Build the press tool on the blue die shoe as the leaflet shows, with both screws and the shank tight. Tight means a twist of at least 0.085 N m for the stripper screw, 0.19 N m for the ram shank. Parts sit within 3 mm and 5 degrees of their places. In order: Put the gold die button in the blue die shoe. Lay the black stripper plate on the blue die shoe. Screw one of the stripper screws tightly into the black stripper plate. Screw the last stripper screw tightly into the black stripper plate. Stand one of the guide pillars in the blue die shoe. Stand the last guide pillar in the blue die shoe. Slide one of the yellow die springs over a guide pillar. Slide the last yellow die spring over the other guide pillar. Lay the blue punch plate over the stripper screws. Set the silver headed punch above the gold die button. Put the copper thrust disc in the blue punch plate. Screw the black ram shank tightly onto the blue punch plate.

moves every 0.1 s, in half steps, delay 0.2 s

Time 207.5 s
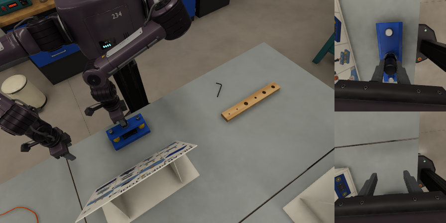C558 R381686317500600500449500586060e321595353 L435679349500600500479500598025e496576376

L501500502500602500500
L501500502499602498500
L501500502500602500500
L501500502500600500500
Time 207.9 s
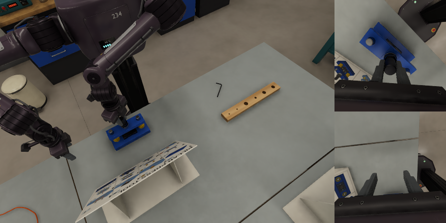C558 R381686317500600500449500586060e321595353 L435679349500600500554500584025e491569378

L501500502500602500500e484488504
L501500502500602500500e497502499
L501500502500602500500e501510496
L501500502500602500500e495504498
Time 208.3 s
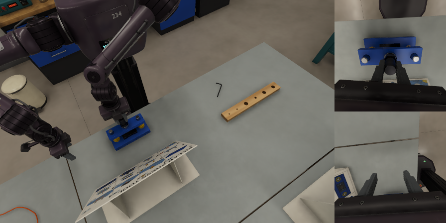C558 R380686317500600500449500586060e321595353 L435679349500600500598500522025e489566379

L501500502500600500500e497502499
L501500502499600498500e496500499
L501500502499602498500e493502498
L501500502500602500500e497506497
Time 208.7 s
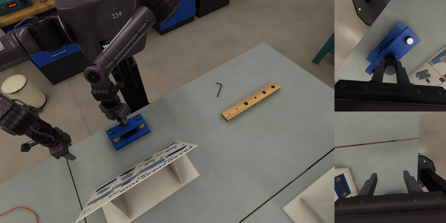C558 R381686317500600500449500586060e321595353 L435679349500600500585500447025e489566379

L501500502499602498500e493502498
L501500502499602498500e491502499
L501500502500602500500e495504498
L501500502499602498500e495502498
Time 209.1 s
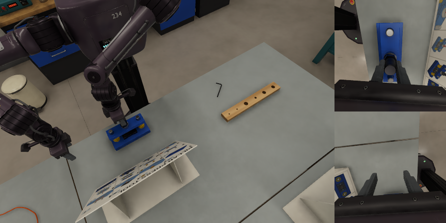C558 R381686317500600500449500586060e321595353 L435679349500600500523500403025e489566379

L501500502499602498500e495504498
L501500502500602500500e496504499
L501502502500602500510e492498501
L501502502500602500508
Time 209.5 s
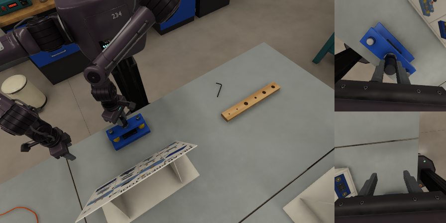C558 R381686317500600500449500586060e321595353 L435679349500600500448500415025e489566379

L501502502500594500500
L501502502499558498500
hold
L501498504500502500500
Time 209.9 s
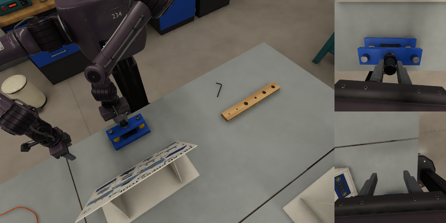C558 R380686317500600500449500586060e321595353 L435680349501600500407501462033e485562381

hold
hold
hold
hold
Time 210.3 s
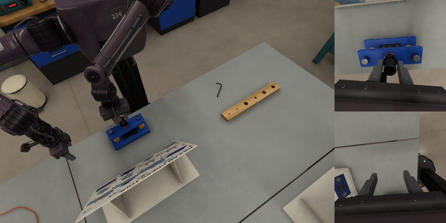C558 R381686317500600500449500586060e321595353 L435680349501600500407501463033e485562381

L501498502500456500500
L501498502498410501500
L503498503498396501500
L501500504500396500500
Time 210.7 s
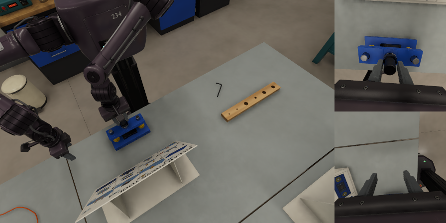C558 R380686317500600500449500586060e321595353 L434679349501600500424500435033e488565379

L501500502500394500500
L499498504498394501500
L501498504498396501500
L501500504500396500500
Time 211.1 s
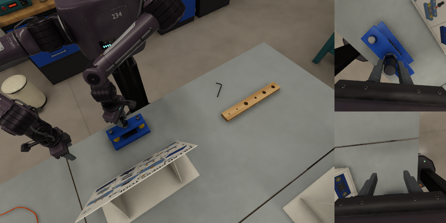C558 R381686317500600500449500586060e321595353 L435679349500600500495500400033e493572377

L501498502500396500500
L501498502498396501500
L501500504498394501500
L501500504500394500500e507526495
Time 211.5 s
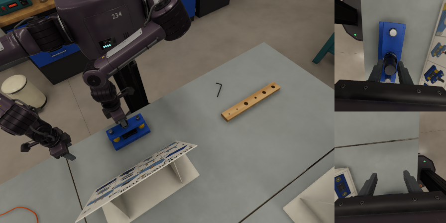C558 R381686317500600500449500586060e321595353 L435679349500600500568500427033e497580375

L501498504500396500500e493502498
L501498504500396500500
L501498504500394500500e497504499
L501500502500394500500e494492500
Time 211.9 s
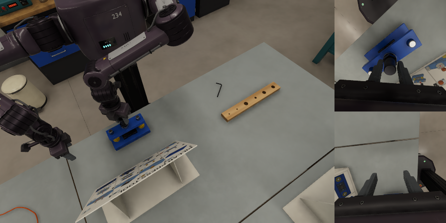C558 R381686317500600500449500586060e321595353 L435679349500600500600500498033e499584375

L501498502497396499500e491496499
L501498504500396500500e496500499
L499498504500396500500e497502499
L501498504500394500500e496498499
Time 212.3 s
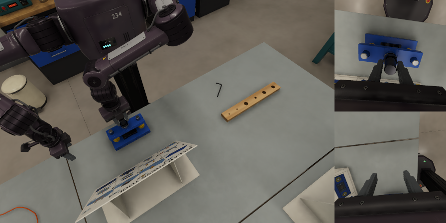C558 R380686317500600500449500586060e321595353 L435679349500600500570500571033e498583375

L501500504498394501500e497502499
L501500504498396501500e497502499
L501498504500396500500e497504499
L501498502500394500500e494496500
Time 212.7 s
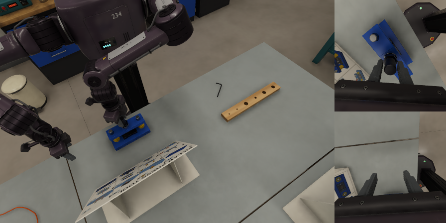C558 R381686317500600500449500586060e321595353 L435679349500600500498500600033e498583375

L501498502500394500500e497502499
L501498504500396500467e497500499
L501498504498396501500e497504499
L501498504498402501500
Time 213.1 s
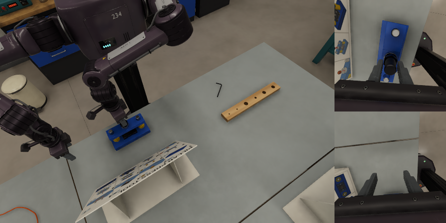C558 R381686317500600500449500586060e321595353 L435679349500600500426500567033e498582375

L501498504500438500500
L501500502500486500500
L501500502500544500500
L501500502500588500500e486472503
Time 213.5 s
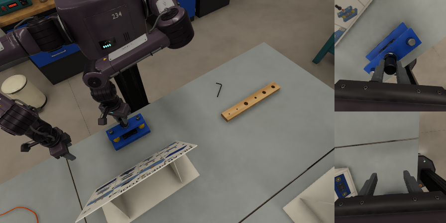C558 R381686317500600500449500586060e321595353 L435679349500600500404500528025e499585375

L501500502500606500500
L501500502500610500500
L501500502500610500500e481466505
L501500502499610498500
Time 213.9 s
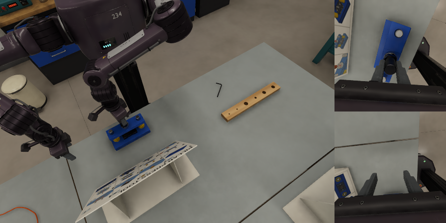C558 R381686317500600500449500586060e321595353 L435679349500600500448500586025e497579376

L501500502499608498500
L501500502500608500500e476468509
L501500502500610500500
L501500502499610498500
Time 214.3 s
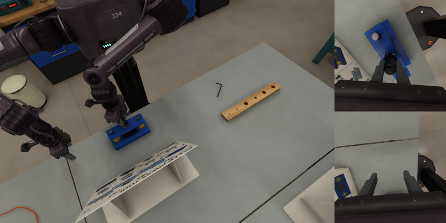C558 R381686317500600500449500586060e321595353 L435679349500600500529500596025e493571377

L501498502499608498500
L501498502500610500500e488490502
L501498502500610500500e495504498
L501498504500608500500e503508497
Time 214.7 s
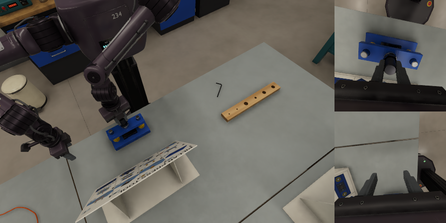C558 R380686317500600500449500586060e321595353 L435679349500600500591500542025e489566379

L501498504500608500500e496502499
L501498504499610498500e492498501
L501498504499610498500e497504497
L501500502500608500500e499508496
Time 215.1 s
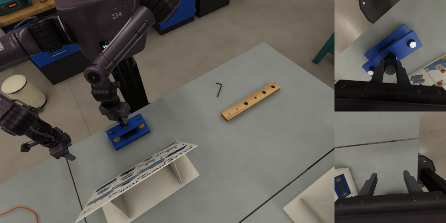C558 R380686317500600500449500586060e321595353 L435679349500600500592500461025e489566379

L501500502502608499500e491500499
L501498504499610498500e491500499
L501498502499610498500e497504497
L503500501499608498500e496502499
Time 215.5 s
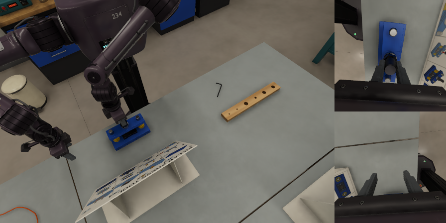C558 R381685317500600500449500586060e321595353 L434679349500600500533500406025e489566379

L501498502500608500500e494500500
L501498502500610500500e496500499
L501498502499610498500e490494502
L501498502499610498510
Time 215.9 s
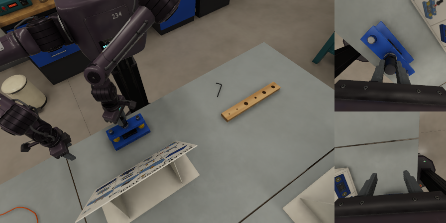C558 R381685317500600500449500586060e321595353 L434679349500600500452500412025e489566379

L501498502500608500509
L501498502500602500500e487490505
L501498502499564498500
hold
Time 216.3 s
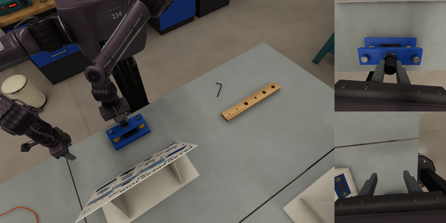C558 R380686317500600500449500586060e321595353 L435680349500600500403500474025e486562381

L503500503500502500500
hold
hold
hold
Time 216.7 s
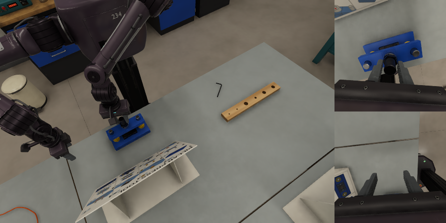C558 R380686317500600500449500586060e321595353 L435680349500600500401500483034e486562381

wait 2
L501498502500454500500
L501498502500408500500
L501500504500392500500
L501500504498390501500
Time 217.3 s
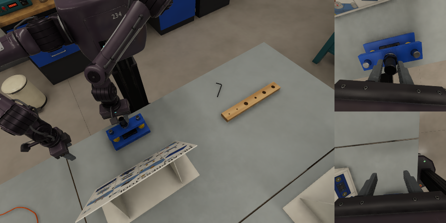C558 R380686317500600500449500586060e321595353 L435679349500600500408500460034e488565379

L501498504498392501500
L501498504500392500500
L501498502500390500500
L499500503500392500500
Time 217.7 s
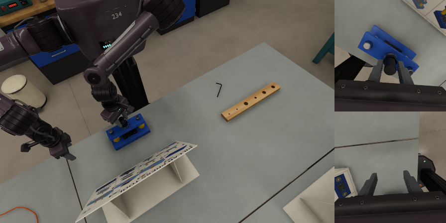C558 R381686317500600500449500586060e321595353 L435679349500600500468500405034e494573377

L499500504500392500500
L501498504497390499500
L503498503497392499500
L501500504500392500500e503516497
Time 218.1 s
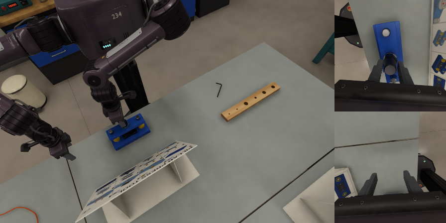C558 R380686317500600500449500586060e321595353 L435680349500600500549500413034e497581375

L501500502500390500500e499506498
L501498502498392501500e496498499
L499498504498392501500e497504499
L501498504500390500500e497502499
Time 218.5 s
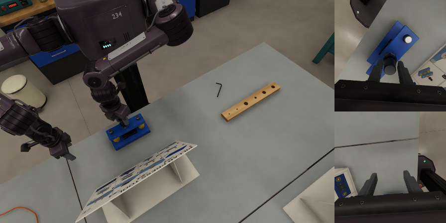C558 R381686317500600500449500586060e321595353 L435680349500600500597500478034e498583375

L501500504500390500500e496498499
L501500502498392501500e496498499
L501498504498392501500e497504499
L501498504500392500500e497502499
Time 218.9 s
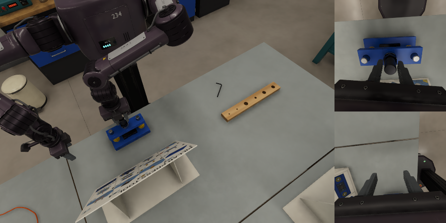C558 R381686317500600500449500586060e321595353 L435680349500600500582500557034e498583375

L501500504500392500500e496498499
L501498502500390500500e496500499
L501498502500390500500e497502499
L501498504498392501500e497502499
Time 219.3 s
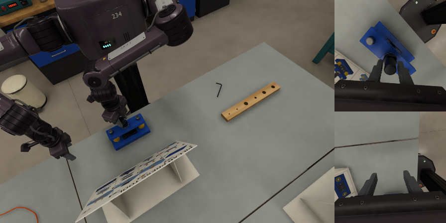C558 R381686317500600500449500586060e321595353 L435680349501600500513500599034e498583375

L501500504498392501500e496496499
L501500504500390500467e497504499
L501498502500390500500e499508498
L501498502498398501500e502506499
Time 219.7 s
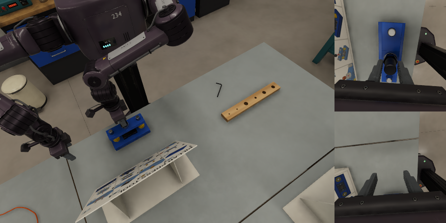C558 R381686317500600500449500586060e321595353 L435680349501600500435501576034e498583375

L501498504498438501500
L501498504500486500500
L501498504500544500500
L501498504500588500500e486472503
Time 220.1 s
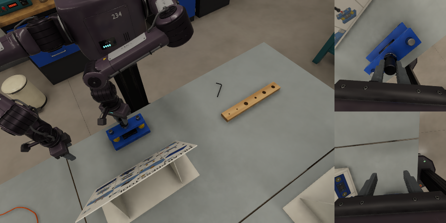C558 R380686317500600500449500586060e321595353 L435680349500600500404500528025e498584375

L501498504500606500500
L501498504500610500500
L501498504500610500500
L501498504499608498500
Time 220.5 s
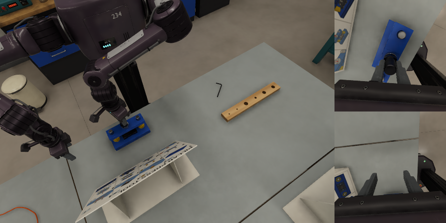C558 R380686317500600500449500586060e321595353 L434680349500600500440500580025e496578376

L501498504499608498500
L503498501500610500500
L501498502499610498500e474466509
L501498502499608498500
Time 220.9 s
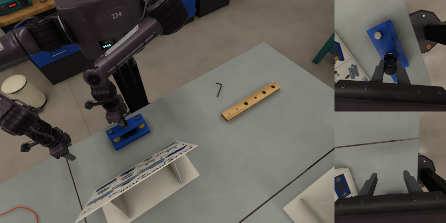C558 R381686317500600500449500586060e321595353 L434680349500600500519500598025e493572377

L503498501499608498500e481480507
L503498501500610500500e490494502
L503498501500610500500e496500499
L501498502499608498500e493502498
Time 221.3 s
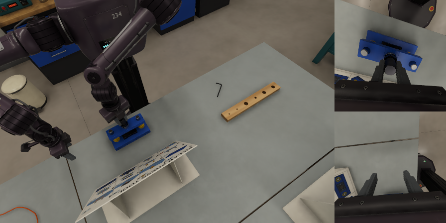C558 R380686317500600500449500586060e321595353 L435680349500600500586500552025e490567379

L501498502499608498500e493502498
L501498502500610500500e499504498
L501498502499610498500e494500500
L501498502499610498500e492498501
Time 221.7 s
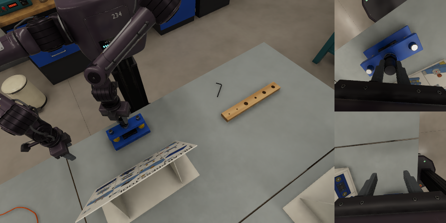C558 R381686317500600500449500586060e321595353 L435680349500600500596500471025e490567379

L501498502499608498500e495504498
L501498502499608498500e497506497
L501498502499610498500e491498499
L501498502499610498500e491498499
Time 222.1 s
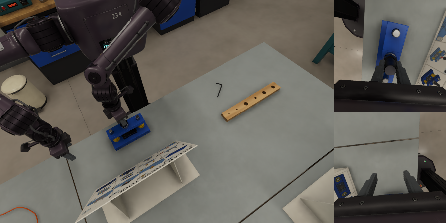C558 R381685317500600500449500586060e321595353 L435680349500600500543500410025e490567379

L501498502499610498500e495504498
L501498502499608498500e496504499
L501498502500608500500e494500500
L501498502500610500510
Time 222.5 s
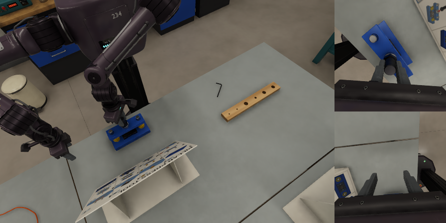C558 R380686317500600500449500586060e321595353 L435680349500600500462500408025e489567379

L501498502499610498509
L501498504499602498500e479484507
L501498504500562500500
L501498504500520500500
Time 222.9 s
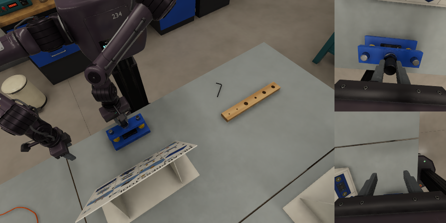C558 R381686317500600500449500586060e321595353 L435680349500600500406500466025e486563380

hold
hold
hold
hold
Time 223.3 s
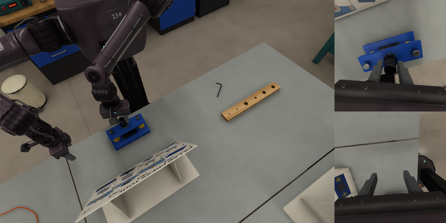C558 R381686317500600500449500586060e321595353 L435680349500600500401500483034e486562381

L501500502
hold
L501498504500476500500
L501498504500432500500
L501498502500402500500
L501500502500392500500
